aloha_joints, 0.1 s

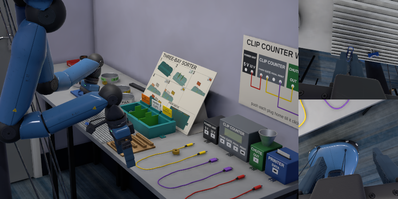R joints 6 -27 137 1 -98 -6, 302 -236 139, 21 0 -98, 0 -100 0, 94. L joints 37 3 96 -7 -113 -28, 317 430 63, -26 -5 -96, 20 -98 0, 10. Torso joints 761. Base. Camera -109 -1547 851, 33 88 -35, 94 -35 0
[0.653, 0.050, 1.677, -0.128, -1.973, -0.485, 0.11, 0.111, -0.478, 2.390, 0.022, -1.706, -0.107, 1.00, 0.761, 0.000, 0.000, 0.000]

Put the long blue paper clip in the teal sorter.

[0.653, 0.051, 1.676, -0.129, -1.975, -0.484, 0.10, 0.113, -0.479, 2.391, 0.023, -1.705, -0.109, 1.00, 0.761, 0.000, 0.000, 0.000]
